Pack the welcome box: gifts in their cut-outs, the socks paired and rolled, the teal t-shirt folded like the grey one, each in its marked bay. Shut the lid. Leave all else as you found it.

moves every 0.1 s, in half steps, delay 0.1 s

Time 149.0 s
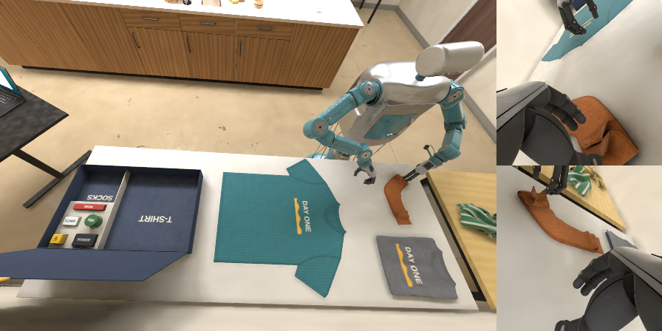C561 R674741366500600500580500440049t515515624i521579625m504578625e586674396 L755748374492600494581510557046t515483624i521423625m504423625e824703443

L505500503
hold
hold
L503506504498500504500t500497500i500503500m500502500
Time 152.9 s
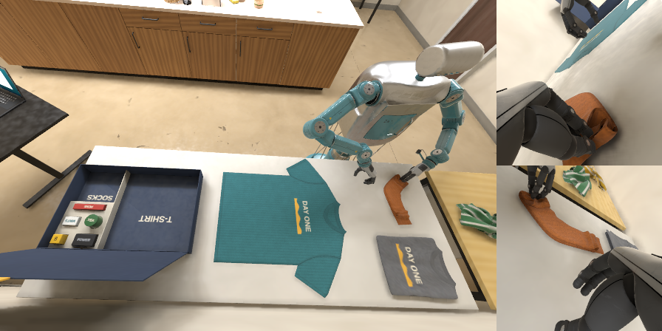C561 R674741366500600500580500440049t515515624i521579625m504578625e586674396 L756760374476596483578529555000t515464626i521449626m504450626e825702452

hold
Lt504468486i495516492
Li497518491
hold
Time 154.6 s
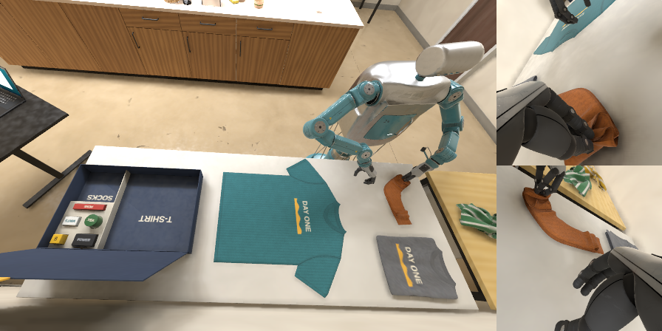C561 R674741366500600500580500440049t515515624i521579625m504578625e586674396 L755754373498600498582503557000t513462625i522451625m504450625e821705442

L488490492510498485500
L488492492511498483500
L487494491512498484500
L486494488512498486500
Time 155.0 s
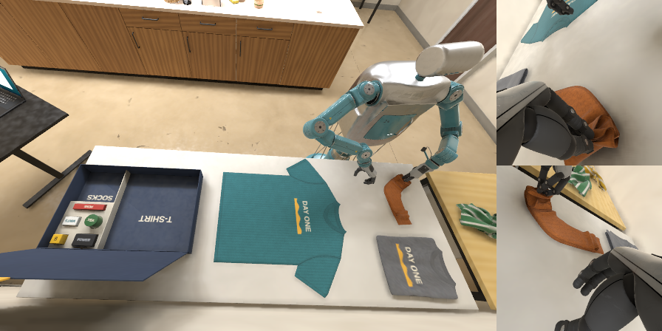C561 R674741366500600500580500440049t515515624i521579625m504578625e586674396 L752752372511599508580487558000t513462625i522451625m504450625e817708434

L485492490512500486500
L487494491512500486500
L487494489510498485500
L487494491511498483500
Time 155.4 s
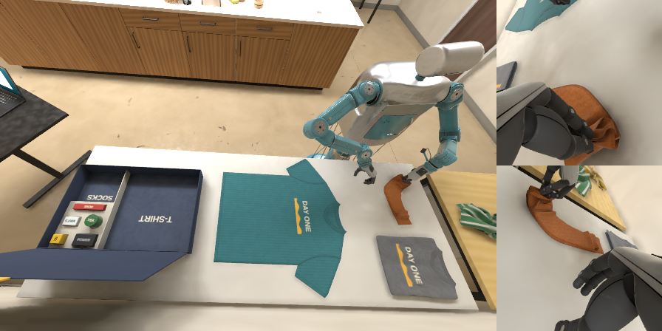C561 R674741366500600500580500440049t515515624i521579625m504578625e586674396 L750750371520597515578475557000t513462625i522451625m504450625e811709424

L485494490511498483500
L486496488512498486500
L484498488512498486500
L484502488512498486500
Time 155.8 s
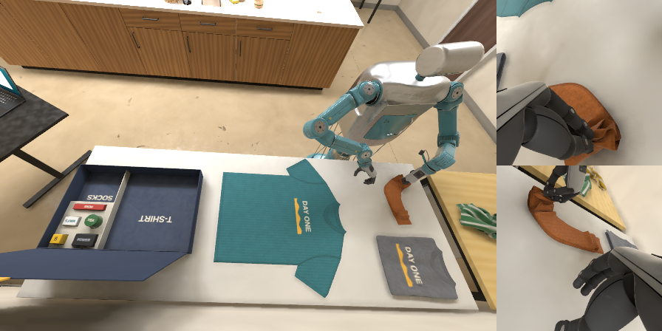C561 R674741366500600500580500440049t515515624i521579625m504578625e586674396 L747749368532592525573460555000t513462625i522451625m504450625e804710415

L481504488512496486500
L482506487512496486500
L482506487512496486500
L482506487512496486500
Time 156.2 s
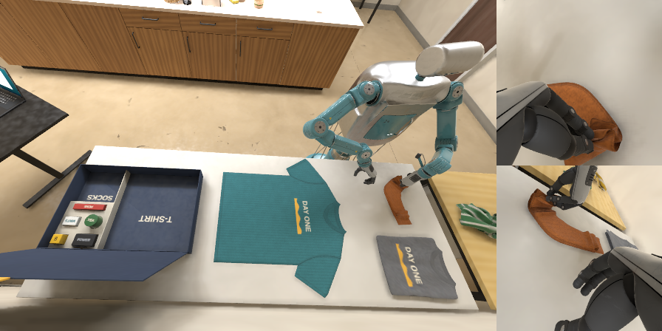C561 R674741366500600500580500440049t515515624i521579625m504578625e586674396 L744750366541585533566447553000t513462625i522451625m504450625e796709407

L481508488512498486500
L482512487512498486500i497518491
L484518488512496486500
L486522488509496487500
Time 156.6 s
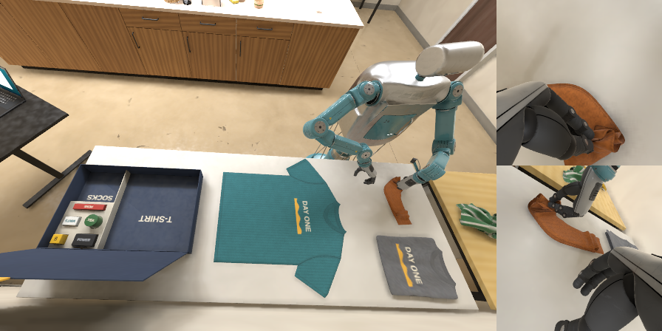C561 R674741366500600500580500440049t515515624i521579625m504578625e586674396 L740752364549577542559436549000t513462625i522451625m504450625e787708401

L487522491508498488500e470490479
L490518493506500492500e480486481
L494514495504500496500e489488486
hold
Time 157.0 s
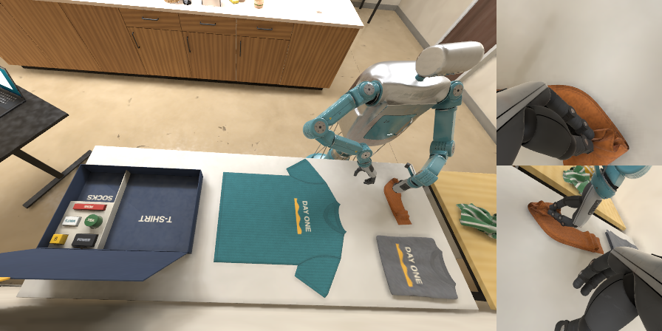C561 R674741366500600500580500440049t515515624i521579625m504578625e586674396 L738756362554570547553428546000t513462625i522451625m504450625e780706396

hold
L500500500
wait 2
L498504499t504478491i498511495m500503497
L498506499t503495497i499494501m500494499e501492494
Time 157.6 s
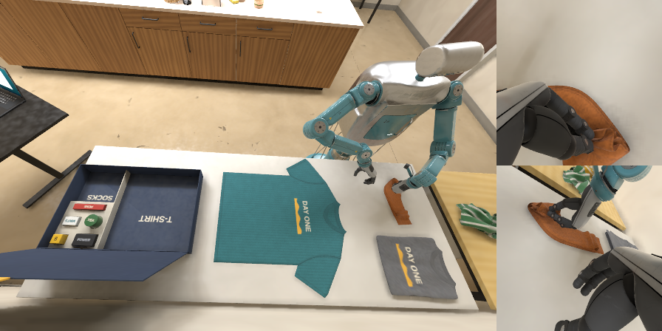C561 R674741366500600500580500440049t515515624i521579625m504578625e586674396 L738756362554570547553428545000t513462625i522451625m504450625e779705395

L496506498t503507499i499490500m500488500e502488492
L497504496t503510500i499486500m500488501e500488491
L496502496t502511501i500487499m500491501e498490490
L494498495t500505500i500493500m500497500e496490489
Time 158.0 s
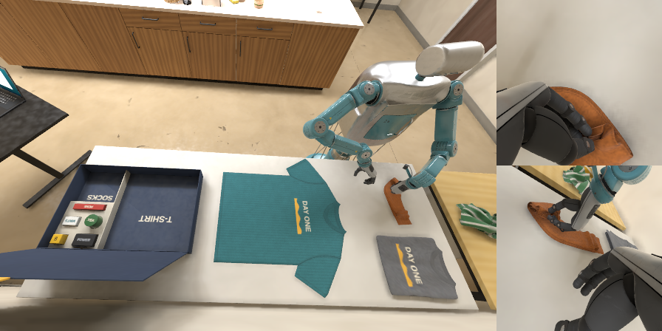C561 R674741366500600500580500440049t515515624i521579625m504578625e586674396 L737757362554570547553428545004t515463624i521445625m504442625e779703394

L488496492t500501500i500499500e493488488
L485494490e489486486
L481488488e487488487
L484486488497498501500e487490489
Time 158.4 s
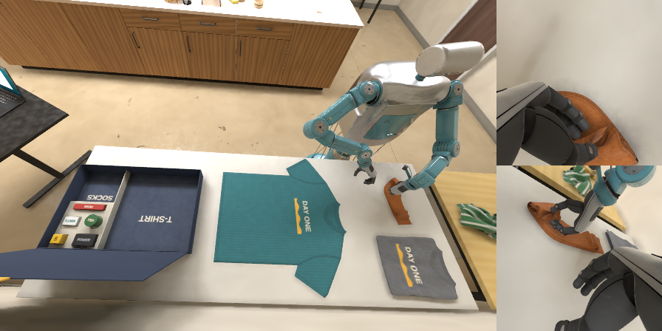C561 R674741366500600500580500440049t515515624i521579625m504578625e586674396 L735757360554570547553428545019t515470624i521436625m504437625e778701392

L488490492
L495496497499500502500
L500500500
hold
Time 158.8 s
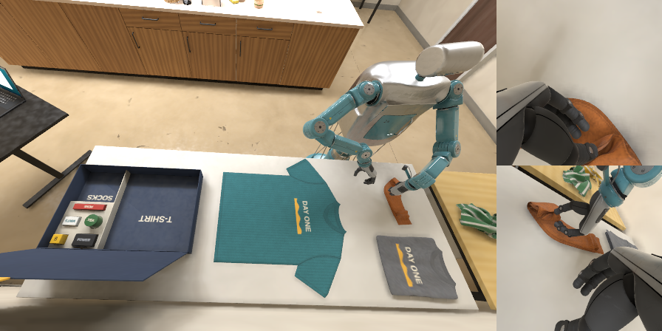C561 R674741366500600500580500440049t515515624i521579625m504578625e586674396 L732755358553571547553429546018t515470624i521437625m504437625e776699390

hold
hold
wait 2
L500492500496500504500t500505500i500495500m500495500
L500484500491500509500t500511500i500489500m500489500
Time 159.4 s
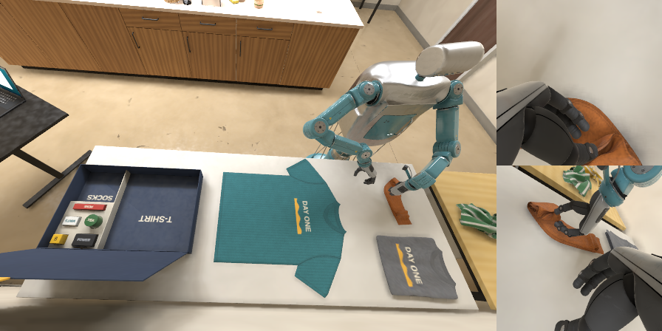C561 R674741366500600500580500440049t515515624i521579625m504578625e586674396 L733755358553571547553429546018t515470624i521437625m504437625e776699390

L500474500486500515500
L502466501483500521500
L505468503482500522500
L508474506482500522500
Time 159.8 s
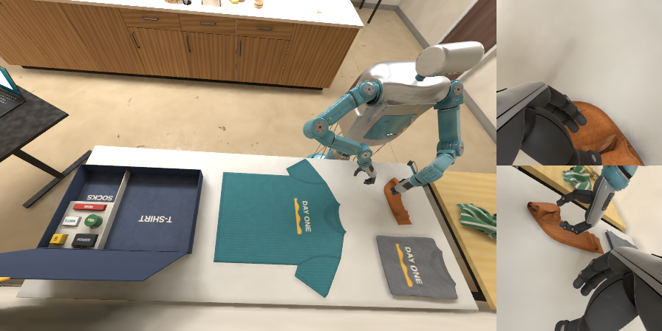C561 R674741366500600500580500440049t515515624i521579625m504578625e586674396 L732749358543582538562442554039t515480624i521426625m504426625e784700393

L514484512483500521500
L518492513481500520500
L520498514482500522500
L522500515482500522500
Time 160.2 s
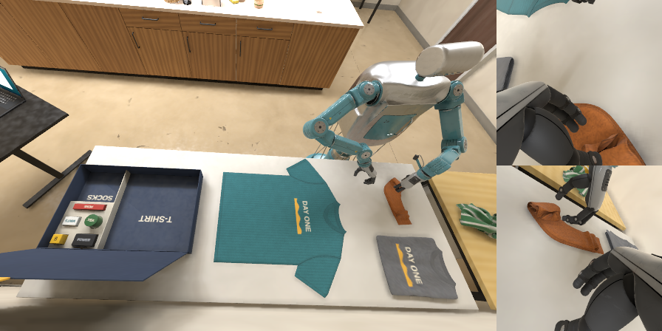C561 R674741366500600500580500440049t515515624i521579625m504578625e586674396 L735746360530592526569461560040t515481624i521426625m504426625e795702400

L522500515482500522500
L522498515480500522500
L520498514480502522500
L520500514483502521500
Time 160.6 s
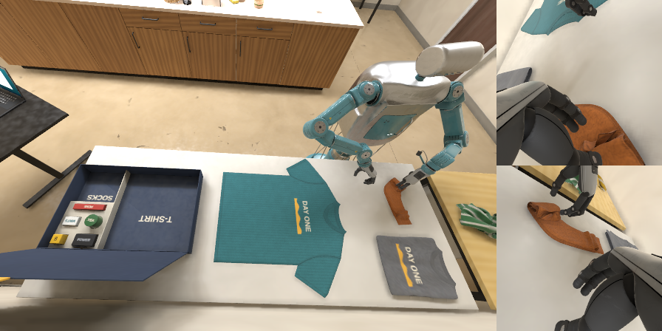C561 R674741366500600500580500440049t515515624i521579625m504578625e586674396 L739746362514598512574482564040t515481624i521426625m504426625e807704411

L522500515483500521500
L522500515482500522500
L521500517482500522500
L519500516482500522500
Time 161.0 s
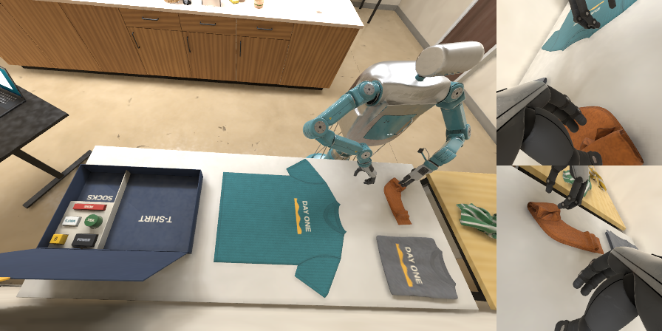C561 R674741366500600500580500440049t515515624i521579625m504578625e586674396 L743746365498600499576502565040t515481624i521426625m504426625e817703424

L518500513481500520500
L517500511485502517500
L513500509489502513500
L508502506494500508500
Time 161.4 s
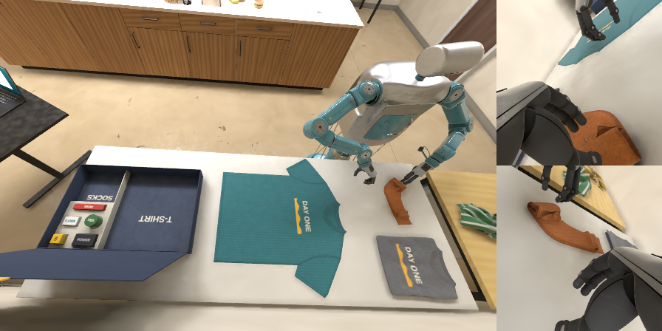C561 R674741366500600500580500440049t515515624i521579625m504578625e586674396 L746746367484598487575520563040t515481624i521426625m504426625e825700435

L504502504496500504500
hold
L500500500
hold
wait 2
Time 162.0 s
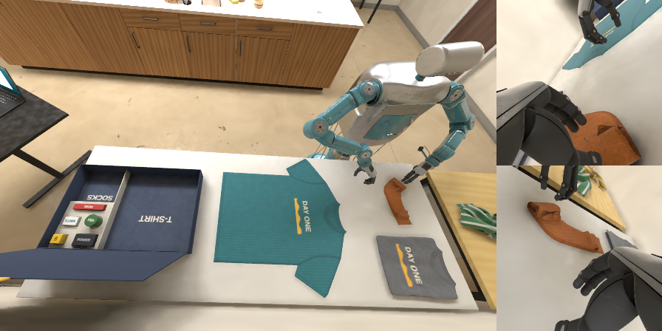C561 R674741366500600500580500440049t515515624i521579625m504578625e586674396 L746746368481597484574524562040t515481624i521426625m504426625e826698438

L503506499499500502500
L504512500497502505500
L506522501494504508500
L508526502493506510500
L511528501492504512500
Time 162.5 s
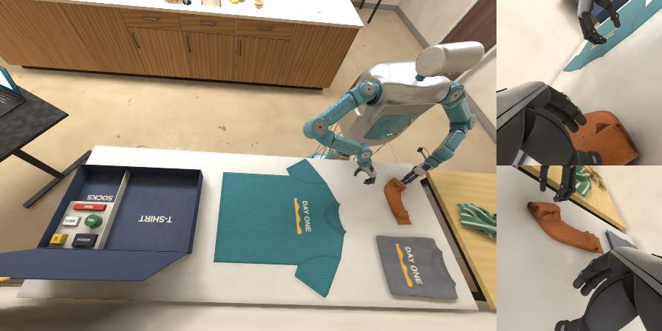C561 R674741366500600500580500440049t515515624i521579625m504578625e586674396 L747748368479596483574527561040t515481624i521426625m504426625e827697439

L509528500491504509500
L506530501495504506500
L503528499497502505500
L500522496
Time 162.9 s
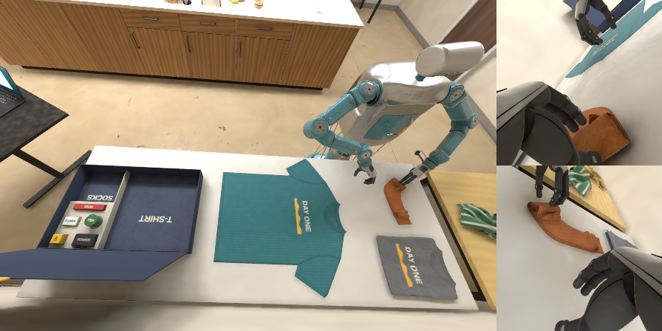C561 R674741366500600500580500440049t515515624i521579625m504578625e586674396 L749755368471593478574536556040t515481624i521426625m504426625e828695439

L497516496
L496512498
L498510499
L498508499
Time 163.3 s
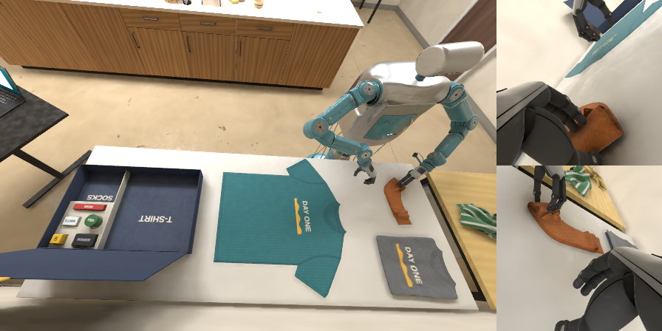C561 R674741366500600500580500440049t515515624i521579625m504578625e586674396 L748758367470593478574538556040t515481624i521426625m504426625e827696438

L498506499
hold
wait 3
L498502499t500497500i500502500m500502500
L496502498t500495500i500504500m500505500
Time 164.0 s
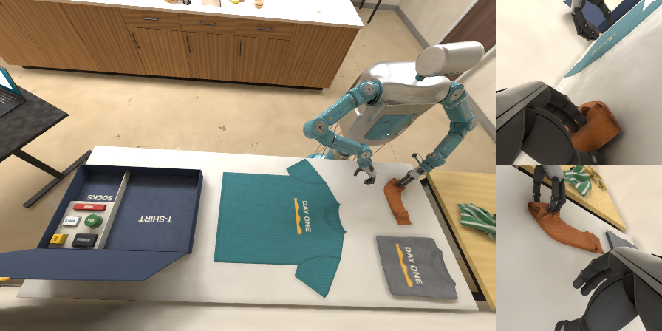C561 R674741366500600500580500440049t515515624i521579625m504578625e586674396 L748759367470593478574538556040t515480624i521426625m504426625e827697438

L496500498t500495500i500504500
L496498498t500495500i500504500m500505500
L496498498t500496500i500504500m500505500
L496498496t500496500i500504500m500505500
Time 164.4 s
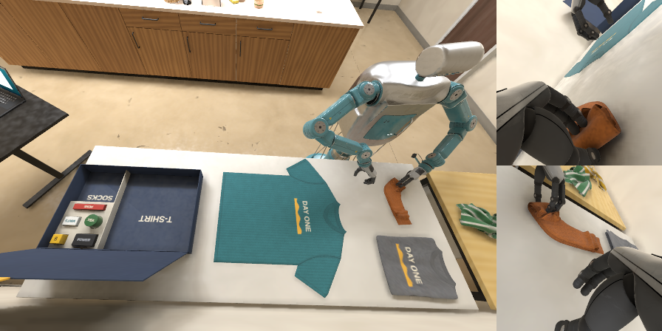C561 R674741366500600500580500440049t515515624i521579625m504578625e586674396 L747760367470593478574537556030t515475624i521430625m504431625e827697437

Lt500496500i500504500m500505500
L497498496t500496500i500504500m500505500
L496498498t500496500i500504500m500505500
L495498497t499496500i500505500m500505500
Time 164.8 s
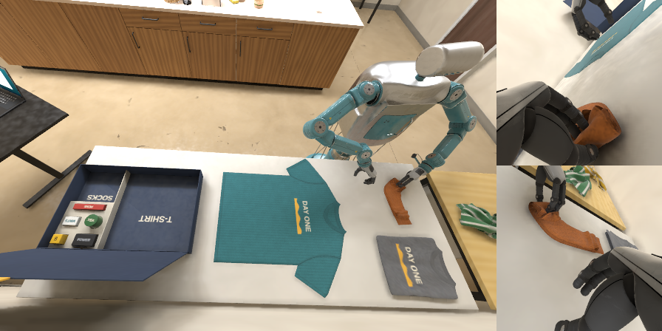C561 R674741366500600500580500440049t515515624i521579625m504578625e586674396 L747759366470593478574538556020t516471624i521435625m504437625e826698437

L495498497t499496500i500505500m500505500
L496498498t500495500i500505500m500505500
L496498498t500495500i500505500m500505500
L497498496t500494500i500505500m500506500
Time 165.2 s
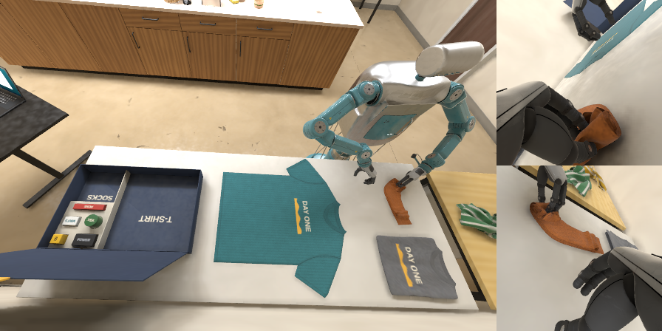C561 R674741366500600500580500440049t515515624i521579625m504578625e586674396 L746759366470593478574538556011t515467625i521440625m504442626e826699437

Lt500494500i500506500m500506500
Lt500492499i500507499m500507499
Lt500497499i500508499m500508499
Li500508498m500508498
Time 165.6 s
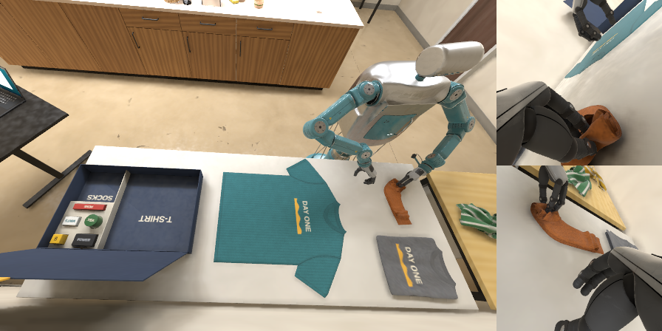C561 R674741366500600500580500440049t515515624i521579625m504578625e586674396 L745758365470593478574538556006t515466626i521444626m504446627e825699437

Lt500487497m500506497
Lt502475492i499512495m501507495
Lt503465487i498517492m501510494
Lt503466486i498519491m501512494
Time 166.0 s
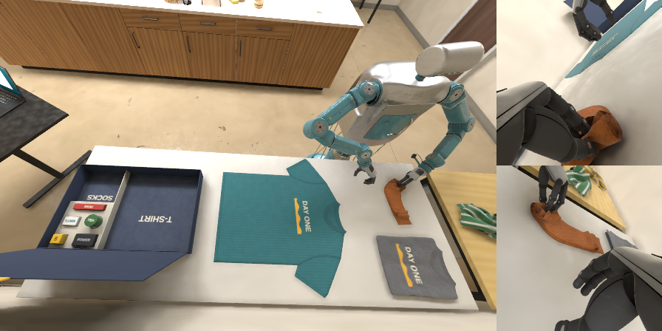C561 R674741366500600500580500440049t515515624i521579625m504578625e586674396 L745758365470593478574538556004t515466626i522446626m504448627e825699437

hold
Lt503467486i499521491
hold
hold
hold
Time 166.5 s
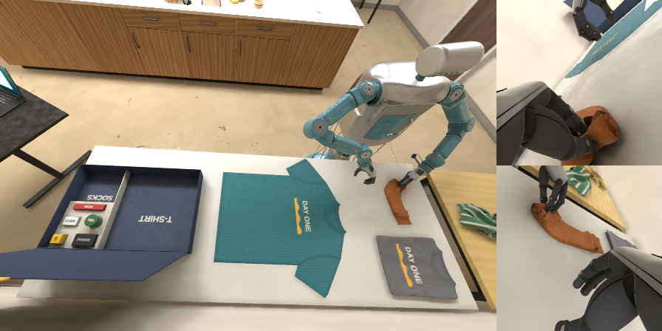C561 R674741366500600500580500440049t515515624i521579625m504578625e586674396 L745758365470593478574538556002t515464626i519445626m502449627e825699437

L498498499502500496500t503467486
L496494498506498492500
L495490497510496489500
L493486496512496486500
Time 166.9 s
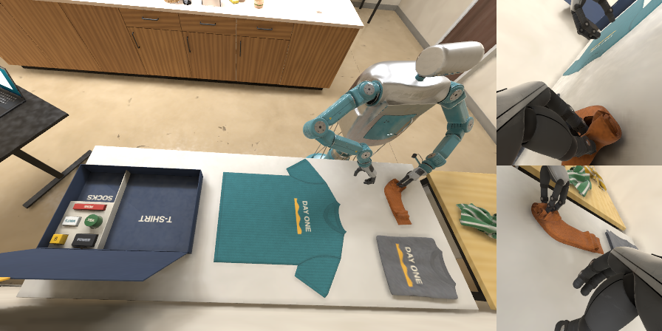C561 R674741366500600500580500440049t515515624i521579625m504578625e586674396 L745758365473594480575533558002t515464626i519445627m502449627e825700437

L494484495512496484500
L495484493512496484500
L494484495512496484500
L494484495512496484500m503511494
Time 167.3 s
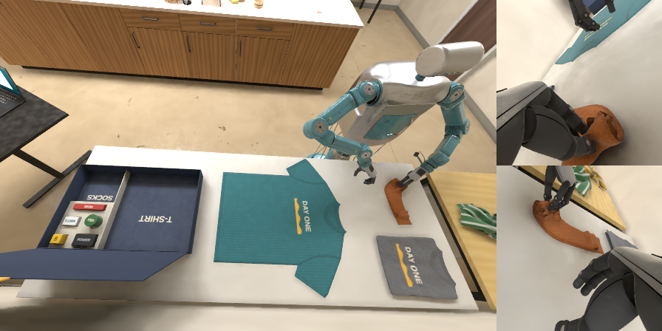C561 R674741366500600500580500440049t515515624i521579625m504578625e586674396 L744755364485598488576519562002t515464626i519445626m502449627e822703434

L494484495512496484500
L494484495514496485500t503466486
L492488494514496485500
L490490493514494485500
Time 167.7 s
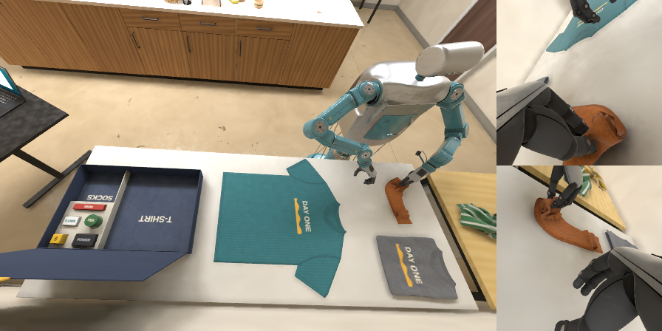C561 R674741366500600500580500440049t515515624i521579625m504578625e586674396 L743751363497600498575504566002t516465626i519446626m507449627e818704428

L489490490513492487500
L490492488512490488500
L488492488512490488500
L488494488513490487500
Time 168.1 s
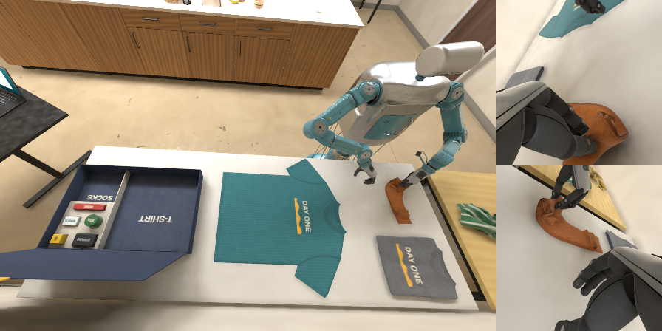C561 R674741366500600500580500440049t515515624i521579625m504578625e586674396 L742750362506600508571490570002t516465626i519446626m507449627e813705420

L488494488513490487500
L488494488512488488500
L488492488512488488500
L488492488512490488500
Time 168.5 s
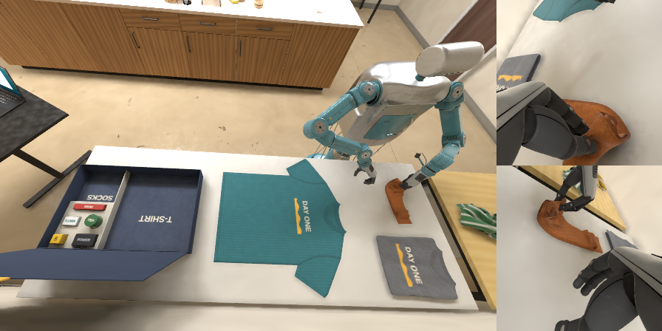C561 R674741366500600500580500440049t515515624i521579625m504578625e586674396 L739748360514597518564477574002t516465626i519446626m507449627e806706412

L488494488514490489500
L488494488514490489500
L491496487512490488500
L491498487512488488500
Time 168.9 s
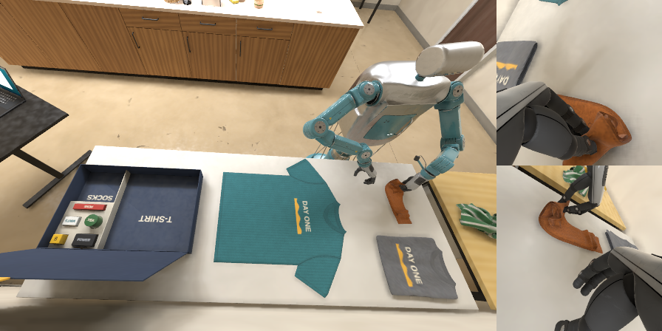C561 R674741366500600500580500440049t515515624i521579625m504578625e586674396 L737747357520594529556465575002t516465626i519446626m507449627e799705405

L492502485514488489500
L493504483515488492500
L495504479515488492500i500520491
L494506481513488491500
